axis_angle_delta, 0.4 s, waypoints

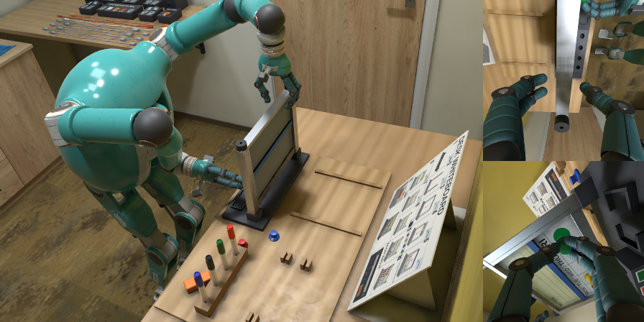R 507 -88 112, 100 5 -5, -7 50 -86, 6, tips 0 -13 145, 12 9 146, -12 11 147. L 563 80 287, 0 1 -100, -100 1 0, 50, tips 0 34 145, 12 -33 146, -12 -33 146. Base. Camera 1059 -836 980, -44 62 -65, 87 48 -14

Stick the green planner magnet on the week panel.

right position: 0.1 -0.2 0.0; rotation: -0.01 -1.00 0.02 2.6; gripper: 0.0; thumb: 0.0 1.1 -0.4; index: 0.0 -0.7 -0.3; middle: 0.0 -1.0 -0.4
left position: 0.2 0.1 -0.2; rotation: 0.04 -0.98 -0.17 0.9; gripper: 3.8; thumb: 0.0 -0.7 0.0; index: 0.0 0.7 0.0; middle: 0.0 0.5 0.0
base: 0.0 0.0 0.0
